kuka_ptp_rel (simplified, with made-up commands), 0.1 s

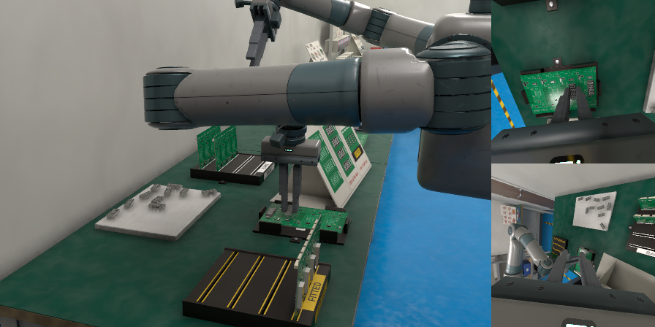R joints 97 52 -78 84 -47 87 30, 616 -235 367, -11 70 -71, 11 -70 -71, 30. L joints 85 11 -100 119 -102 78 30, 425 -58 52, 1 -9 -100, 98 18 0, 15. Torso joints 668. Base. Camera 6 987 516, 44 -85 -30, -89 -46 1

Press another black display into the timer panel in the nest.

L: GRIP(0.0)
